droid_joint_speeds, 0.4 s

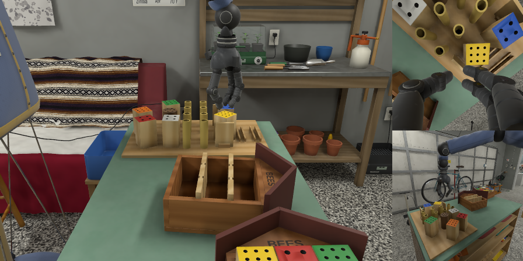R joints 115 11 -118 88 -68 26 125, 824 40 1007, -1 0 -100, 76 65 0, 18, tips 0 -21 176, 15 20 178, -15 20 178. Torso joints 662. Base. Camera 719 -958 1319, 1 92 -38, 100 -1 0

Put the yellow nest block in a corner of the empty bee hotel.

[-0.10, -0.23, -0.02, -0.25, 0.04, 0.04, -0.18, 0.89, 0.000, 0.000, 0.000, 0.000, 0.000, 0.000, 0.000, 0.000, 0.000, 0.005, 0.000, 0.000, 0.000]
